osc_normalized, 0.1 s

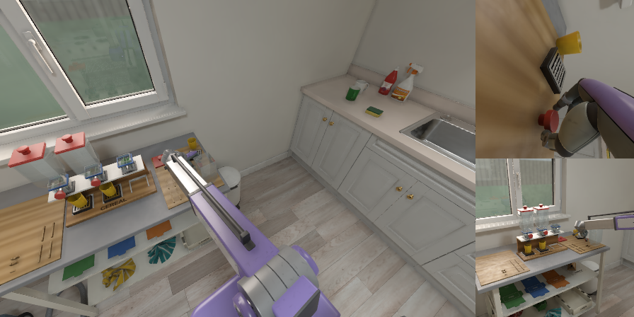R 794 -136 34, -34 -46 -82, 81 -59 -1, 17, tips 15 26 122, 15 80 123, 6 36 87, -9 32 78, -18 32 70. Base. Camera 23 124 874, 58 -41 -71, -58 -82 0

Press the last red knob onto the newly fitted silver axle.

[0.000, 0.000, 0.000, 0.000, 0.000, 0.000, 0.67, -0.002, 0.008, 0.000, 0.000, 0.000, 0.000, 0.000, 0.000, 0.000, 0.000, 0.000, 0.000, 0.000, 0.000, 0.000, 0.000, 0.000, 0.000]
